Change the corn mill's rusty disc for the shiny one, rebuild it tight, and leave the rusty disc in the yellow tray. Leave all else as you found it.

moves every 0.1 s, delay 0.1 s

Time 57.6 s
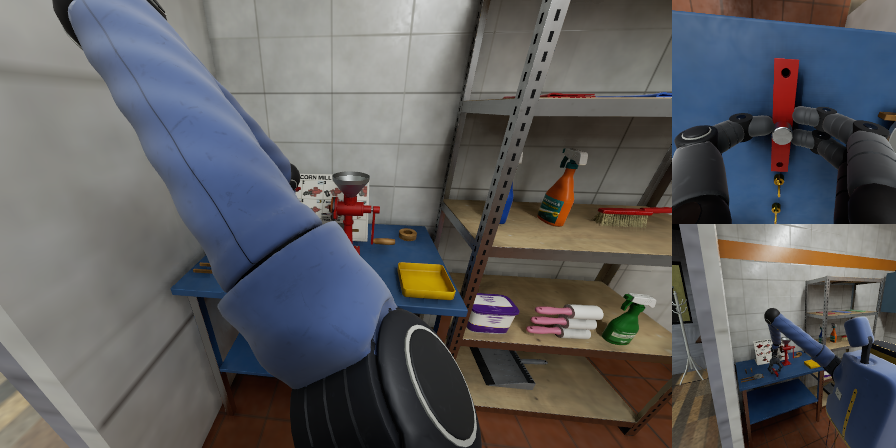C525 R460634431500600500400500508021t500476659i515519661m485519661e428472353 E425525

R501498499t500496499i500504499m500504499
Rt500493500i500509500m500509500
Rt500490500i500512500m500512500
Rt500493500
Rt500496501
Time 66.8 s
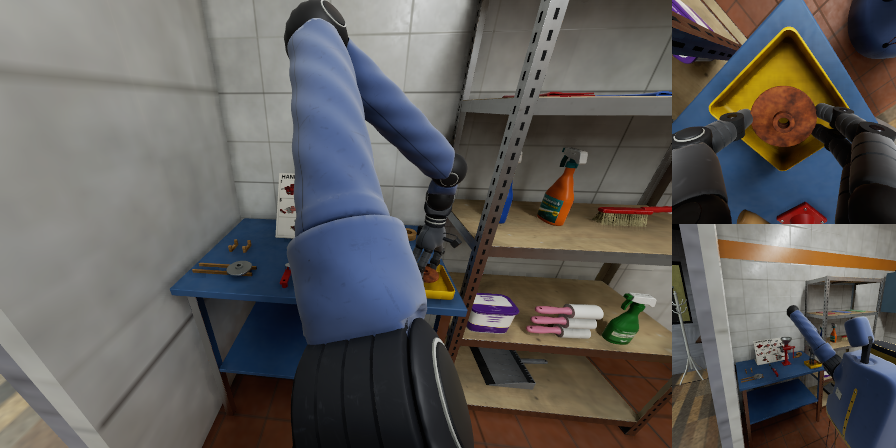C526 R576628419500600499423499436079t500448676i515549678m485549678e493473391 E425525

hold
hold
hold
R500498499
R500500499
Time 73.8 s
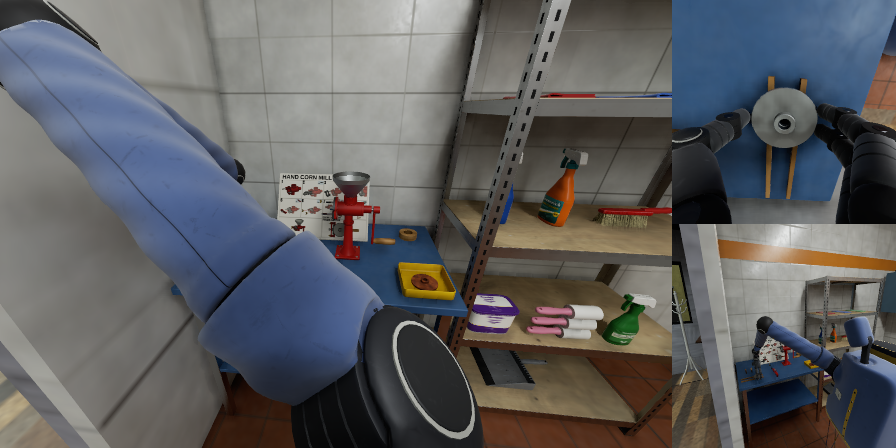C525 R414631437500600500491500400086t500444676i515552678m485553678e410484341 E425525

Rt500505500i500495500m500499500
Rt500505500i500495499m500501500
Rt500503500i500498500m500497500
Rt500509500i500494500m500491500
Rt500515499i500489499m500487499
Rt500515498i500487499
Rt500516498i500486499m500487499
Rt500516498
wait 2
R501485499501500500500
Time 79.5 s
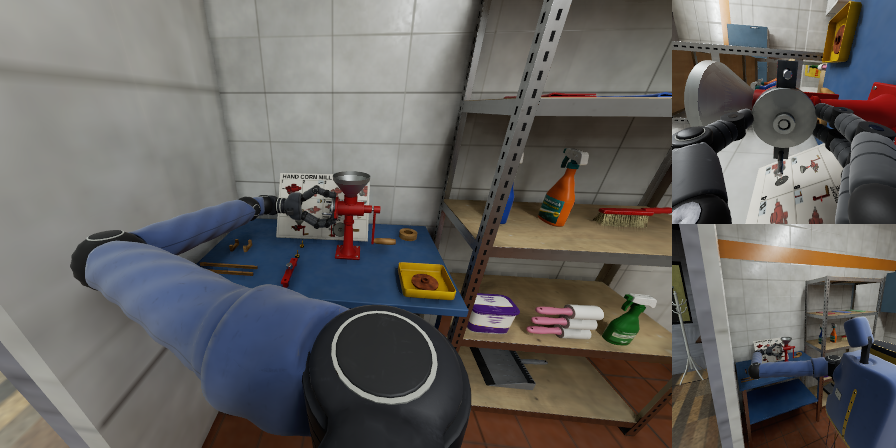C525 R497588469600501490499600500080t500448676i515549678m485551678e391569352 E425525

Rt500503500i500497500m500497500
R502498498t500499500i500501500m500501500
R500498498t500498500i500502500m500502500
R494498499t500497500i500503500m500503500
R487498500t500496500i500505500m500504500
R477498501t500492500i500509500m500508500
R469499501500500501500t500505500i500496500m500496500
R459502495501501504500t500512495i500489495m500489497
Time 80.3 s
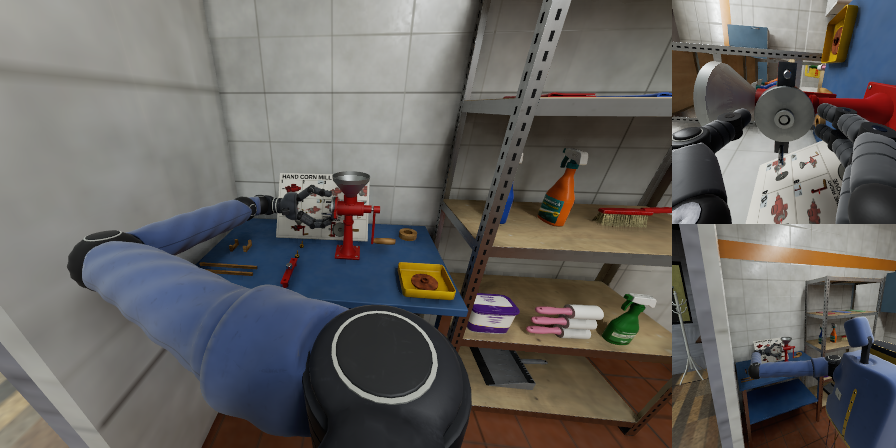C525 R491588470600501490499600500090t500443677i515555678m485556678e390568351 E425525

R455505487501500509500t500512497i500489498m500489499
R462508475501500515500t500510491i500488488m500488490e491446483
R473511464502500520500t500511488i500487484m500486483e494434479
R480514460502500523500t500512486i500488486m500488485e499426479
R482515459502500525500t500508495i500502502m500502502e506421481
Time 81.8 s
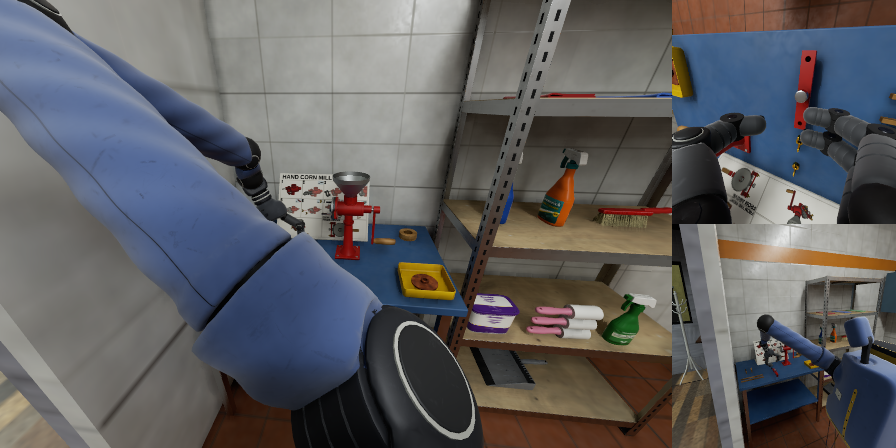C525 R461611435530595498405530508043t500466660i515531660m485532660e416474336 E425525

R502512490502500523500t500501499
R502514493502501516500
R502514495501501510500
R501507497
hold
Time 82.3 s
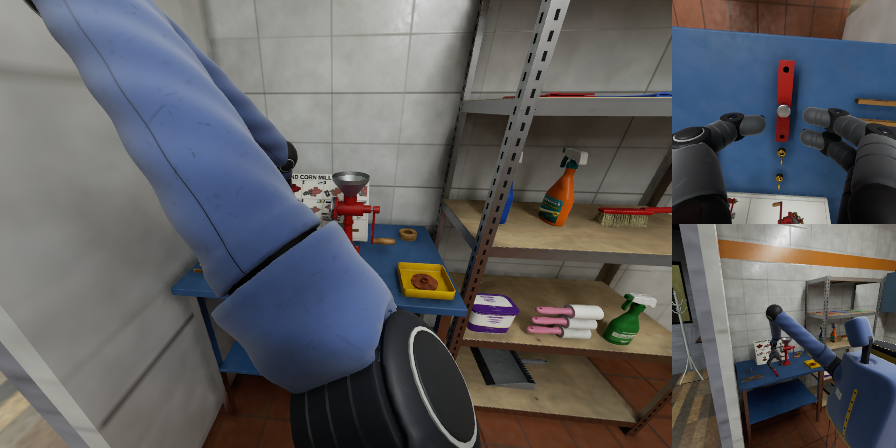C525 R460619431500600500400500510042t500467659i515531660m485531660e429466345 E425525

hold
R501498499
R501502499
R501510499
R501518499
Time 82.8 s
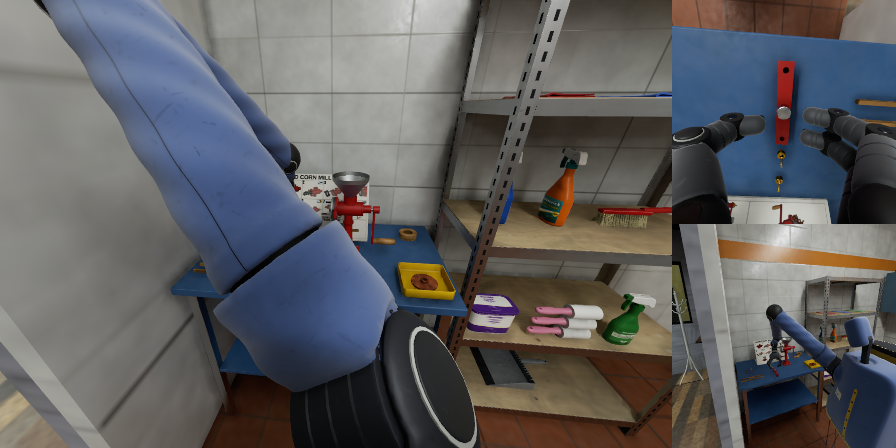C525 R460619431500600500400500509042t500467659i515531660m485531660e429466345 E425525

R501521499
R501521499
R501520498
R501517498t500506500i500495500m500495500e499512514
R501508498
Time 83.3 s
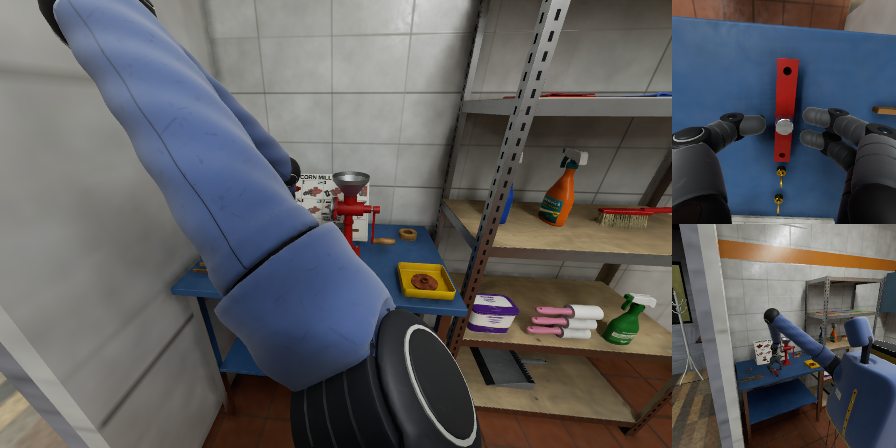C525 R460632431500600500400500509042t500467659i515531660m485531660e426474352 E425525

Ri500495500m500495500
Rt500503500i500495500m500495500
R500498499i500495500m500495500
Rt500502500i500495500m500495500
Rt500503500i500495500m500495500
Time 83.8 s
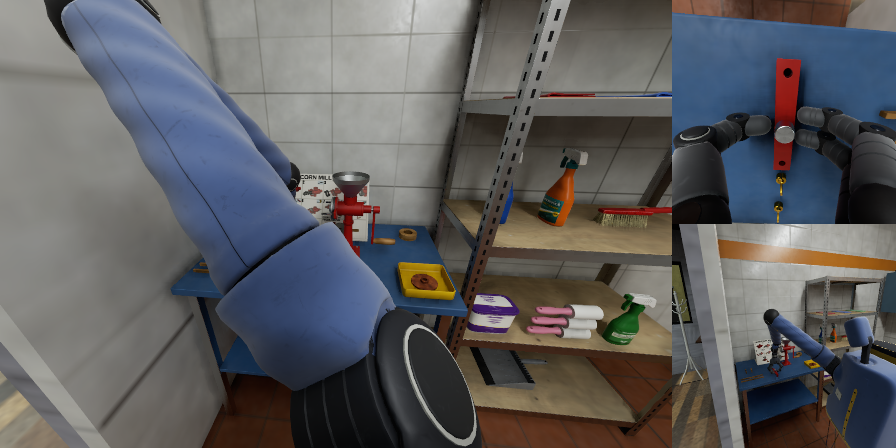C525 R460633431500600500400500509027t500474659i515523660m485523660e426474352 E425525

Rt500504500i500495500m500495500
Rt500504500i500501500m500500499
Rt500500499i500499500m500499499
Rt500504497i500496498m500496498
Rt500507495i500492496m500492496
Rt500510495i500491496m500491496
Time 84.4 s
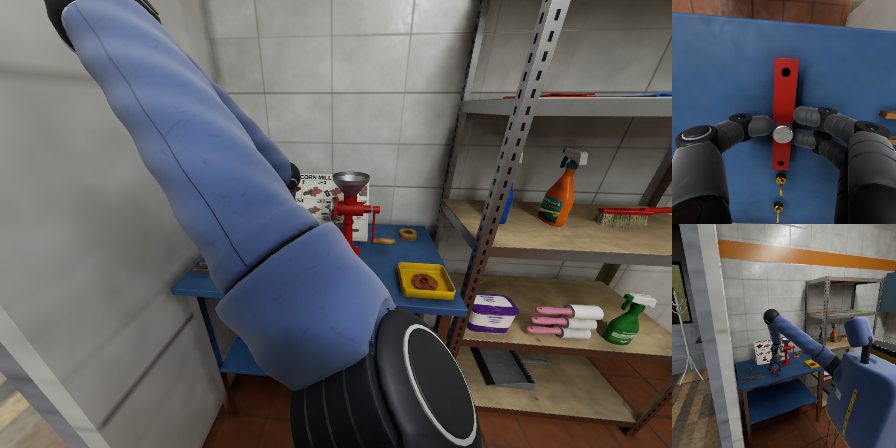C525 R460633431500600500400500509021t500477658i515519660m485520660e426474352 E425525

R501498499
Rt500510496i500491497m500491497
Rt500510495
hold
hold
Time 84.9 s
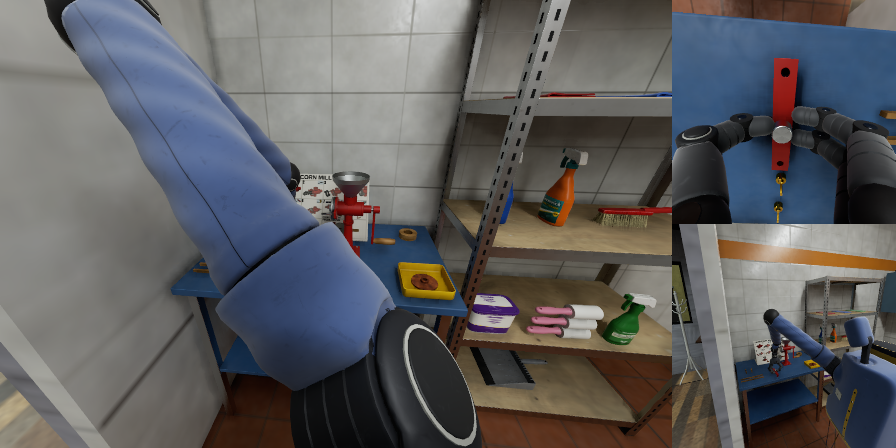C525 R460633431500600500400500509018t500477658i515518660m485518660e426474352 E425525

R501484500500499499500
R501470502500499496500
R500465509499500489500
R499470516498500481500
R498475523498500475500
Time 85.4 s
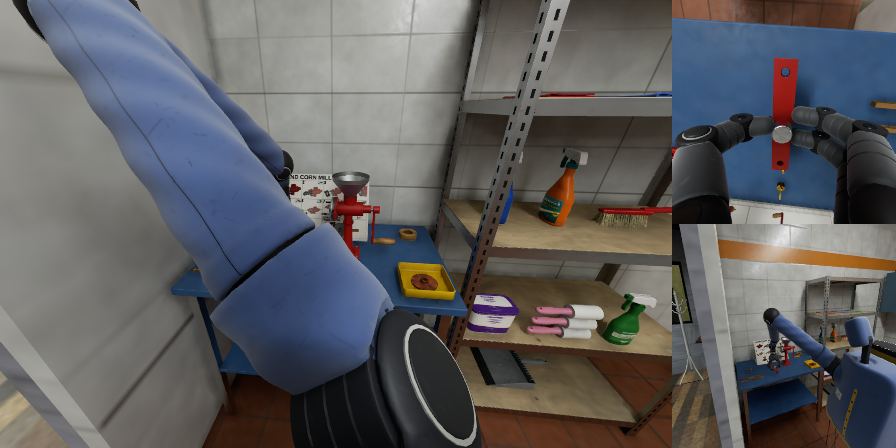C525 R460621435515599499401515509018t500477658i515518660m485518660e420474344 E425525

R499478526498500471500
R500479526497500470500
R500479525497500470500
R501479525498500470500
R501480525498500470500
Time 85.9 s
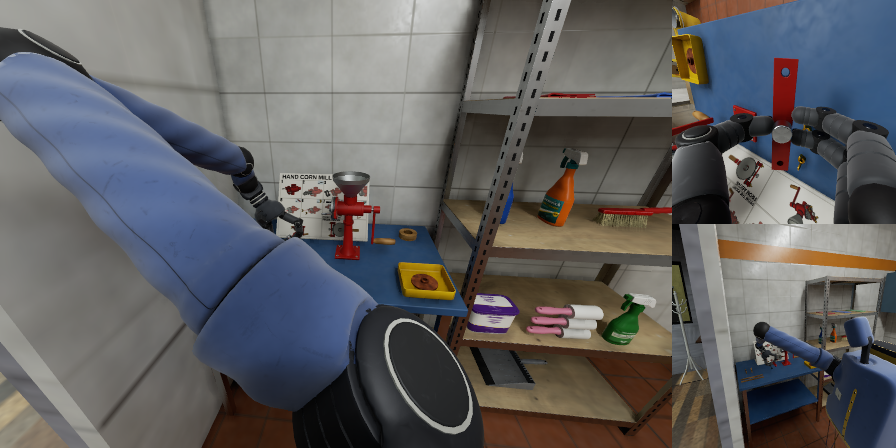C525 R462611447558581494419558507018t500477658i515518660m485518660e404493340 E425525

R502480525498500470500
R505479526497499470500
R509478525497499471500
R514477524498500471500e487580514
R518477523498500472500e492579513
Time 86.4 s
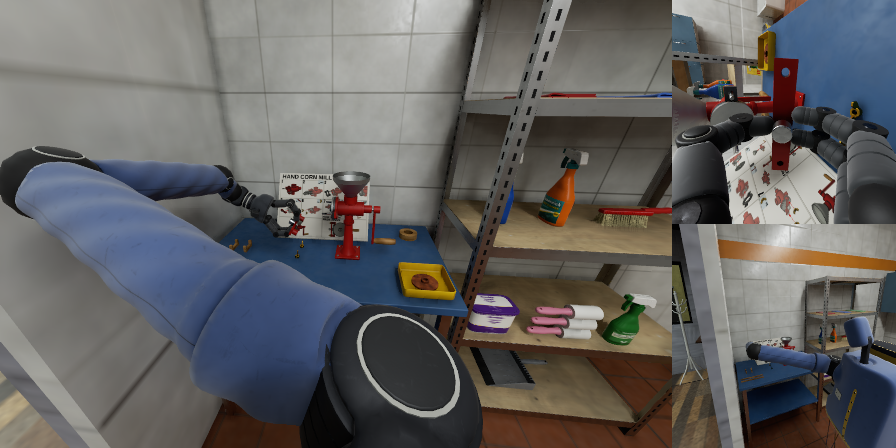C525 R466598462593537491463593503018t500477658i515518660m485518660e390535345 E425525

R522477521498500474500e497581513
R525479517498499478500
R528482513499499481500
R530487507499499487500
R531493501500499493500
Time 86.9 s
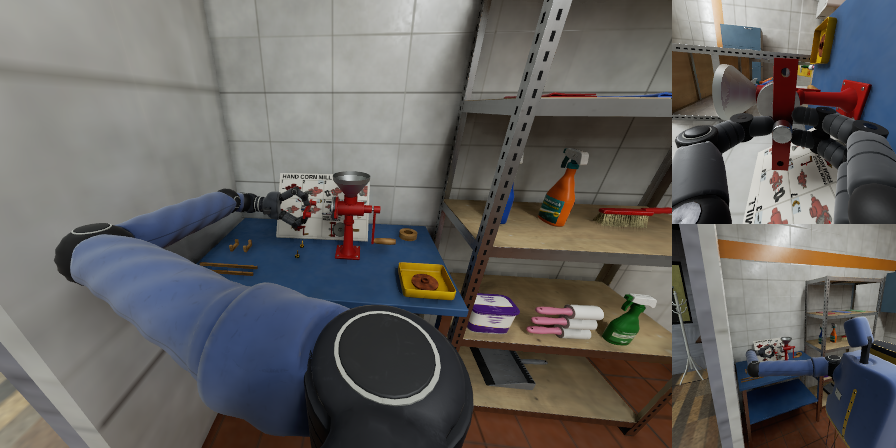C526 R479588471600502490498600500016t500479657i515517660m485517660e390568349 E425525

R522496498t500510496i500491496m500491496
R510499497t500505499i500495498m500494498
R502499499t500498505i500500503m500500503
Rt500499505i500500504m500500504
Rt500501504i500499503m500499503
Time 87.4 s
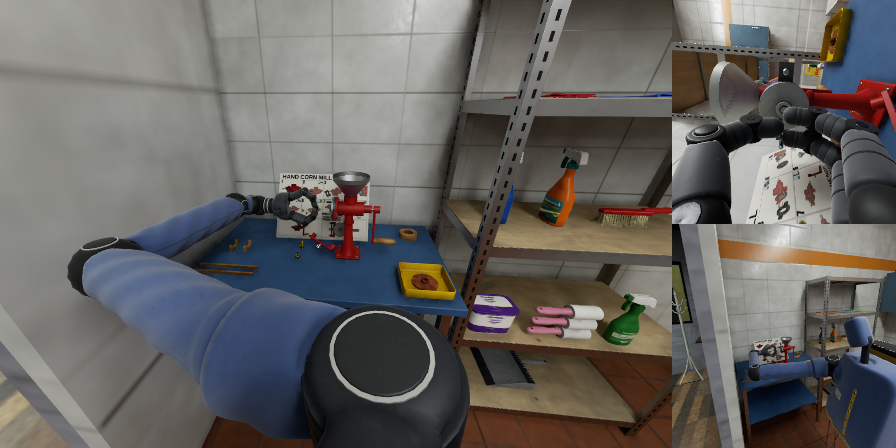C525 R485588471600500491500600500000t500487657i515509659m485509659e390572350 E425525

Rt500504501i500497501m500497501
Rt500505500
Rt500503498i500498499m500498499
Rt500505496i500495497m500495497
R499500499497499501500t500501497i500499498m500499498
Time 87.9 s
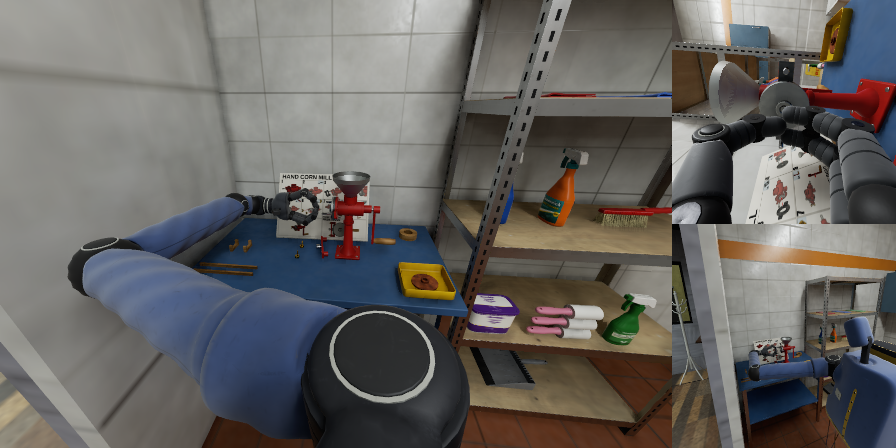C525 R485588471600500491500600500000t500492657i515506659m485506659e390572350 E425525

R497502499493497501500t500491501i500509501m500509501
R494505499488495502500t500485502i500514501m500514501
R492508499483494503500t500481504i500520502m500520502
R490510499479492504500i500514501m500514501
R489512500477491505500
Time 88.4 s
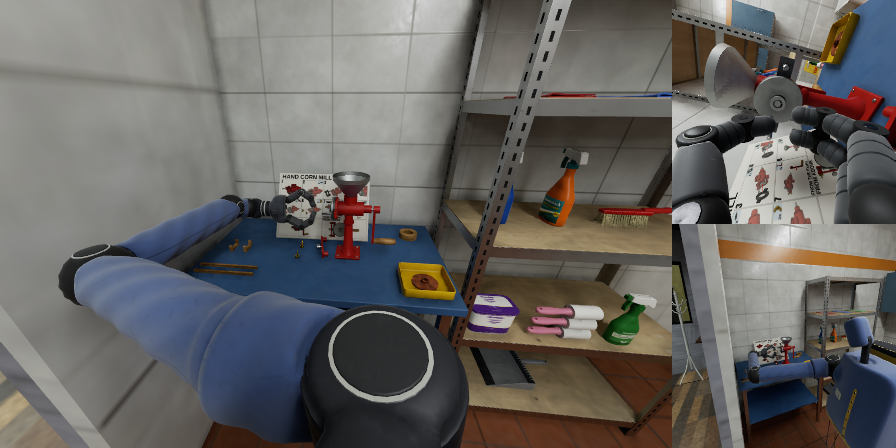C525 R482591471600502499497598479023t500476659i515521660m485521660e388574346 E425525

R488513500475490506500t500498500
R488513500474490506500t500500499
R490513500474490505500
R492514500475490505500t500500499
R494516500474490505500
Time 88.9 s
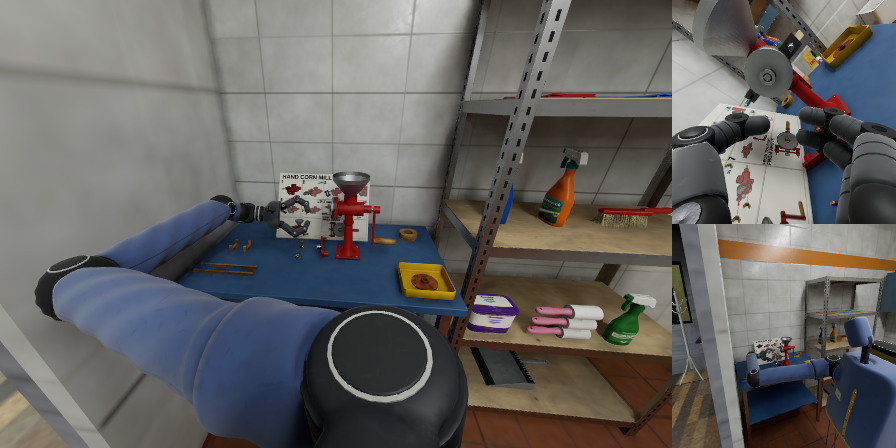C525 R475601473598515514498574433032t500472659i515526660m485526660e385576338 E425525

R497516500474491506500
R500517501474491506500
R502517501475490506500
R503519501475490506500
R504520501474490506500
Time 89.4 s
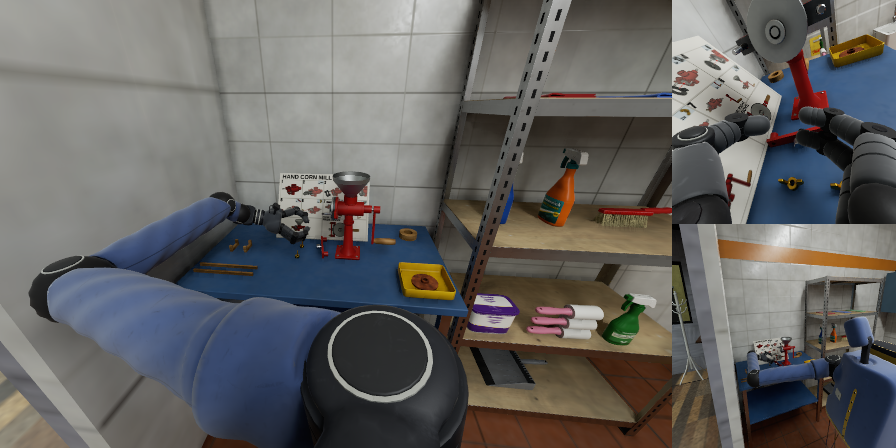C525 R474611474593532520508535407032t500472658i515526660m485526660e385575338 E425525

R506520501474490505500
R507520501475491505500
R506518501477492505500
R506515501480493505500
R505511500485494504500
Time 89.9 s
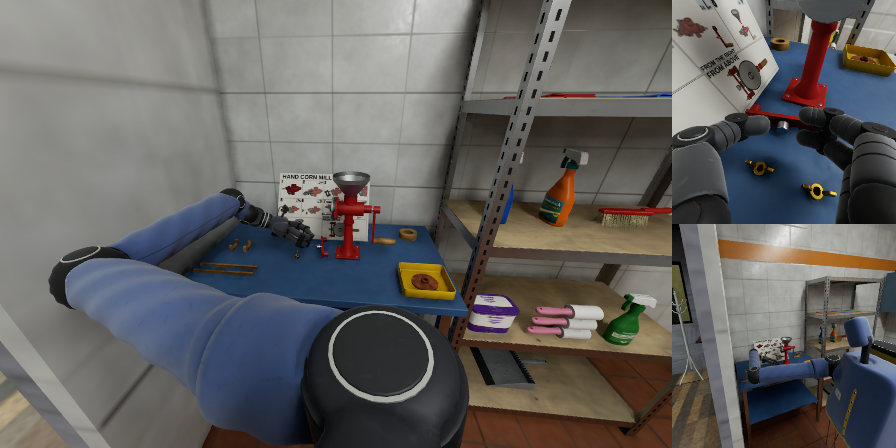C525 R476622475587546517521496402032t500472659i515526660m485526660e387573344 E425525

R504507499490496503500
R503503499494498502500
hold
hold
hold
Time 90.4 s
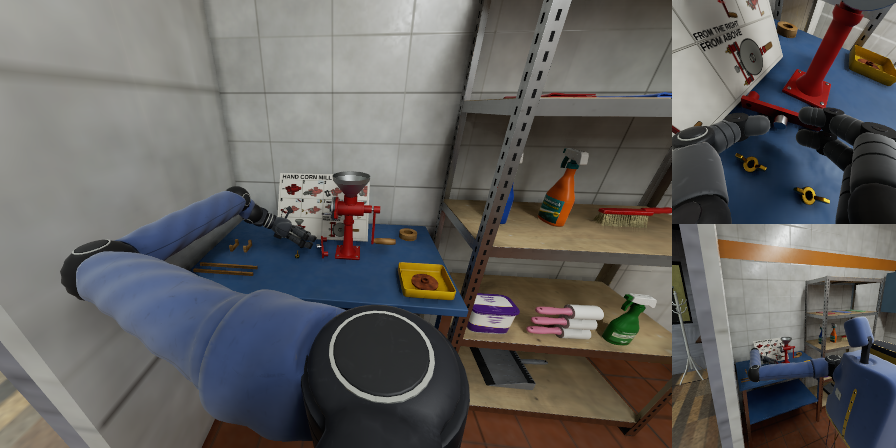C525 R478625475584552515527484405032t500472658i515526660m485526660e389572348 E425525

R506504500501500501500
R512510501
R516513502502501501500
R515511502502501501500
R512509501
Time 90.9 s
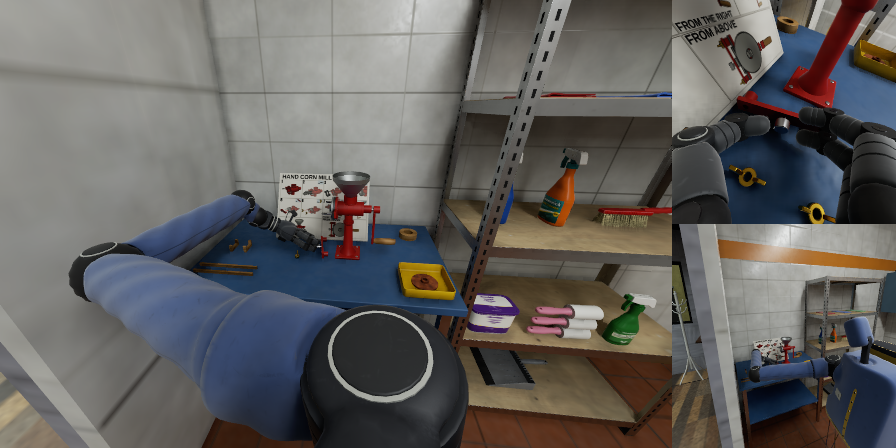C525 R483631476584552515526486404032t500472658i515526660m485526660e390575350 E425525

R509506500t500504500i500496500m500496500
R505502499500500501500t500507500i500493500m500493500
Rt500503499i500498499m500498499
Rt500501500i500497500m500497500
Rt500502500i500495500m500495500
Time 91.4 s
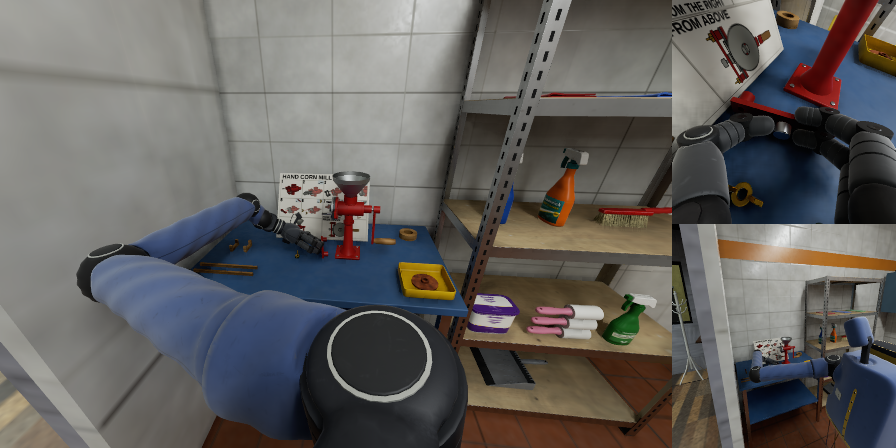C525 R485633476583553515526487404023t500476658i515522660m485522660e391576351 E425525

Ri500495500m500495500
Rt500504500i500495500m500495500
Rt500504500
Rt500504500m500501500
Rt500501499i500499499m500498499
Rt500504497i500496498m500494497
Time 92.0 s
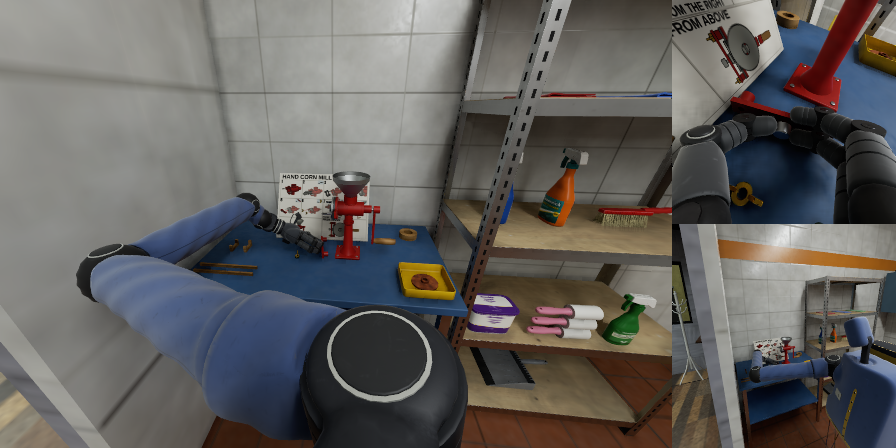C525 R485633476583553515526487404014t500481659i515516660m485518660e391576351 E425525

Rt500504496i500495497m500493496
R501498499t500504497i500496498m500494497
Rt500505497i500497499m500493497
Rt500505498i500499500m500493498
Rt500504499i500500501m500494498
Rt500501500i500502502m500496499
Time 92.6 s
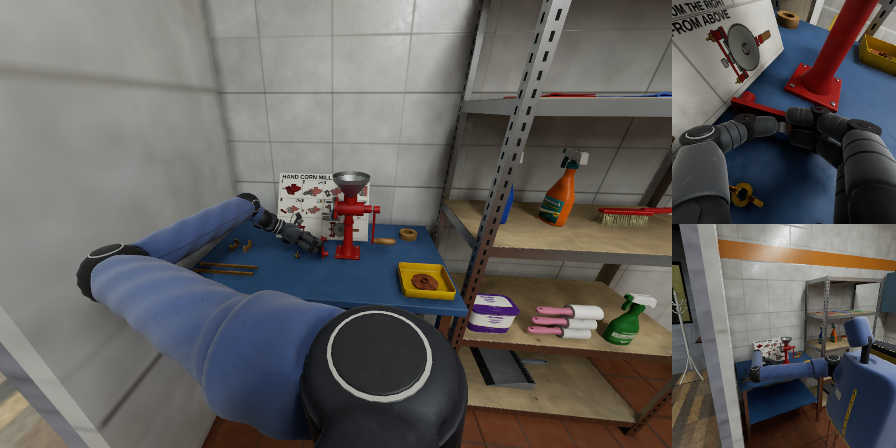C525 R485633476583553515526487404011t500481658i515511657m485517660e391576351 E425525

hold
Ri500502501m500497499
Rm500496498
Rt500503499i500500499m500495498
Rt500503498
R500494498t500504498i500498499m500494498
R499489497
R498486496t500505498
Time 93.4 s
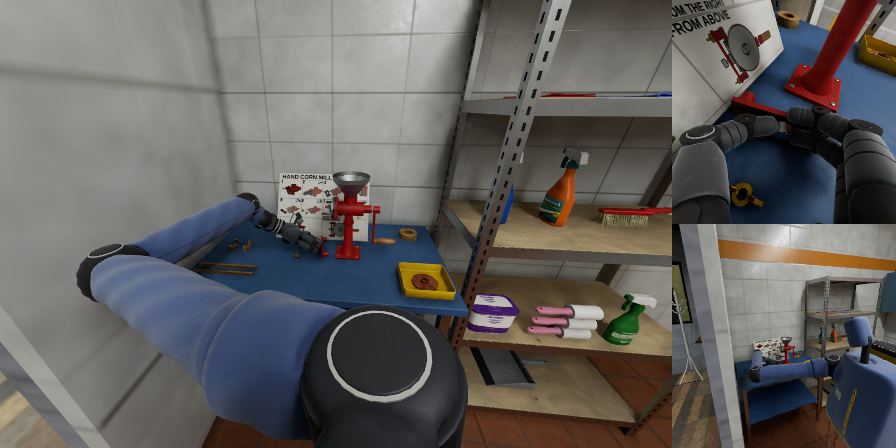C526 R485632476583553515526487404011t500481659i515512658m485517661e391575350 E425525

R498486496m500494497
R500490497i500499500m500493497
Rt500505497i500498500
R501498499t500504498i500497500m500496499
Rt500504498i500496499m500496499
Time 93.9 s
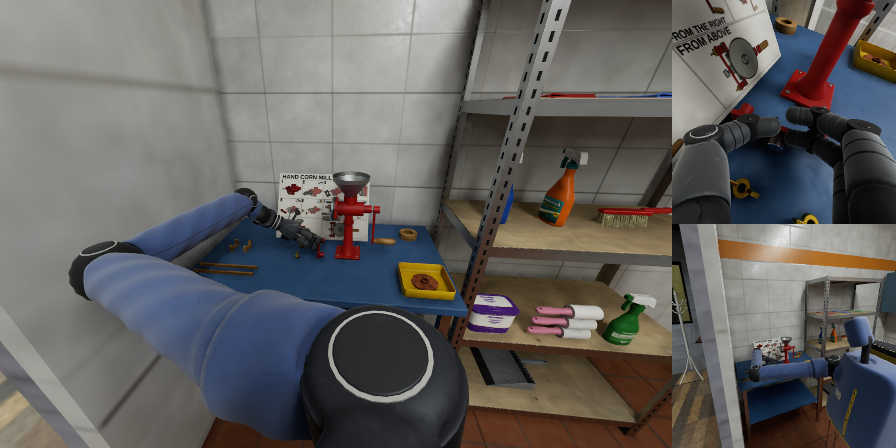C525 R484628475583553515526487404003t500485657i515511658m485511658e390574350 E425525

Rt500502503i500498502m500498502
Rt500502503i500498502m500498502
Rt500502503m500503502
R500497499501501500500t500493501i500509501m500509501
R499495499503504502500t500484500i500516500m500516500
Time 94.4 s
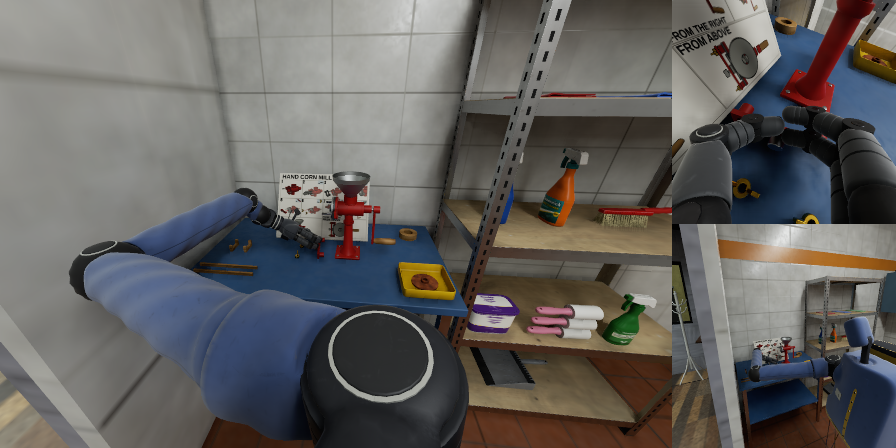C525 R484628475583553515526487404000t500488659i515508660m485511660e390573350 E425525

R499492500506508503500t500480500i500522500m500516500
R498489500510513505500m500515500
R496487500512516506500
R495485500514519508500
R495485500516521509500
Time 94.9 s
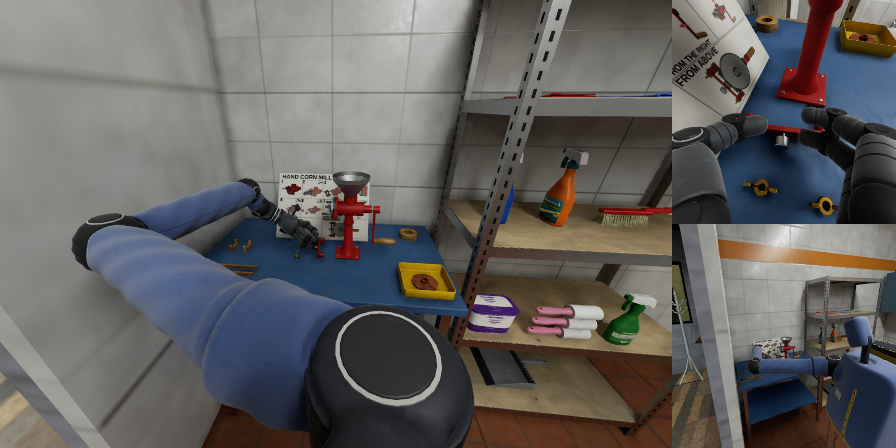C525 R482623475580559505502507400039t500468659i515530660m485530660e394555357 E425525

R495485500516522509500
R495486499516522508500
R496488499516522508500
R495489498516522509500
R496490498516521509500
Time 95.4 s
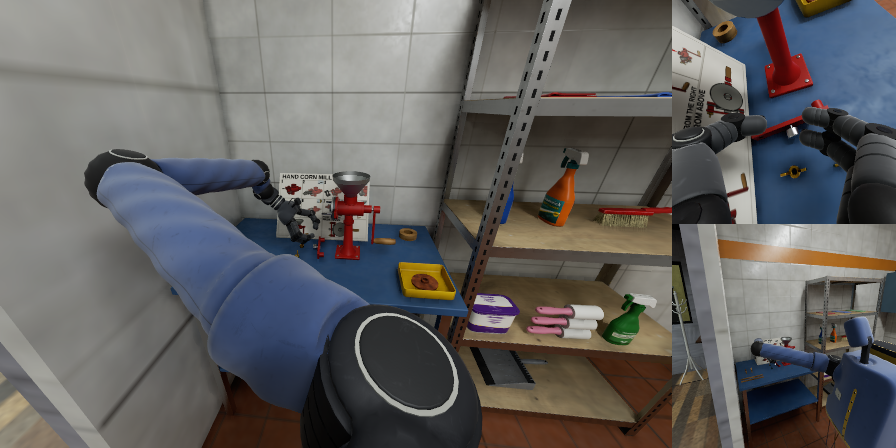C526 R479618475571570495464530412040t500468659i515530660m485530660e402532364 E425525

R495490497516521509500
R495490497516521508500
R496491497516522508500
R496492497517522509500
R496491498517521509500
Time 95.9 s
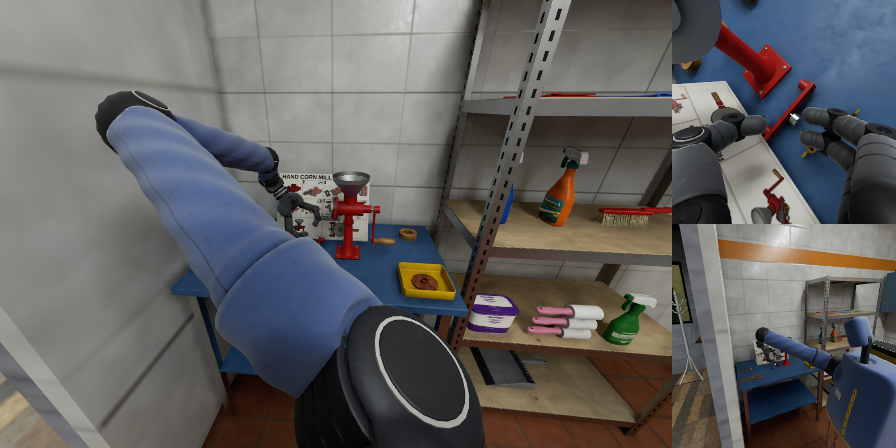C526 R476614474555583492425544450040t500468659i515530660m485530660e416503367 E425525

R495491497516521509500
R495492497515520508500
R496493497513518507500
R496494497511515506500
R498495497509511505500
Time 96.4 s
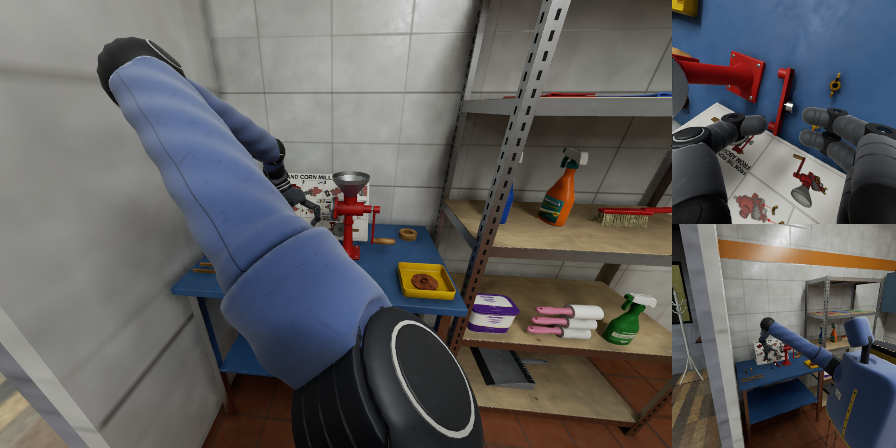C525 R473611474542591497410541488040t500468659i515530660m485530660e424490365 E425525

R499496498506507503500
R500497498
hold
hold
hold
Rt500496504i500504504m500504504
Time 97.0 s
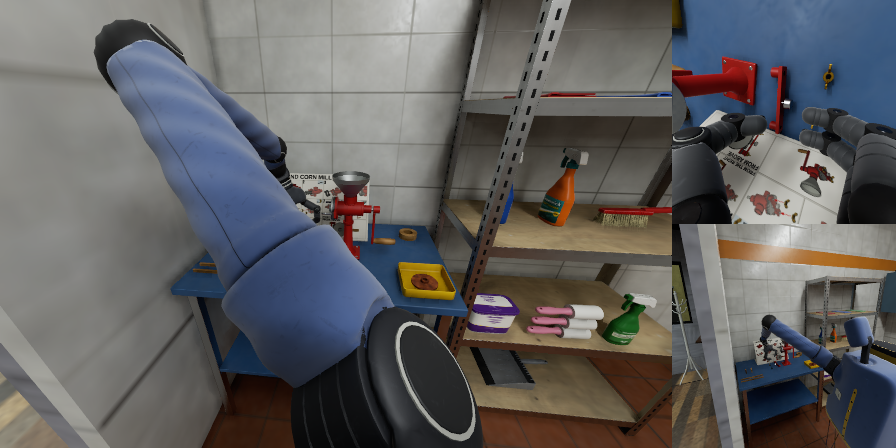C526 R472611474538592500408538498040t500468659i515530660m485530660e426485363 E425525

Rt500483514i500519514m500519514
Rt500464519i500541519m500541519
Rt500454514i500552513m500551513
Rt500459505i500536505m500535505
Rm500516500
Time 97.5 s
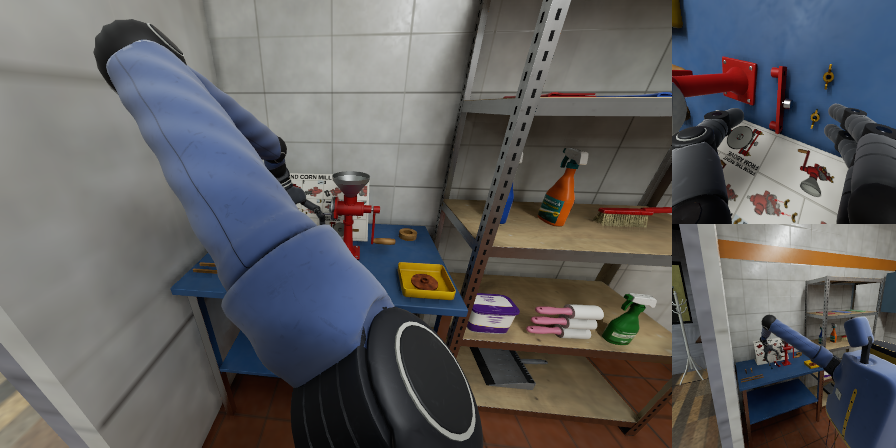C525 R472611474538592500408538498140t500420679i515583679m485582679e426485363 E425525

Rt500488498i500508499m500508499
hold
Rt500500499i500500499m500500499
R501499499t500510500i500489500m500489500
R502501499t500512500i500489500
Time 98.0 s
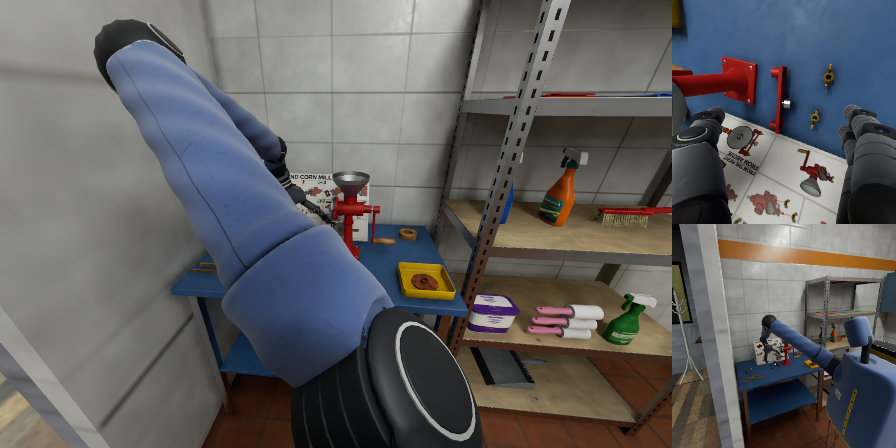C525 R472611474538592500408538498151t500412677i515585679m485585679e426485364 E425525

R503503499501500500500t500511499i500489499m500489499
R503504499t500508499i500490499m500490499
R503503499t500506500i500489500m500489500
R503503499t500506500i500488500m500488500
R503503499t500507500i500488500m500488500
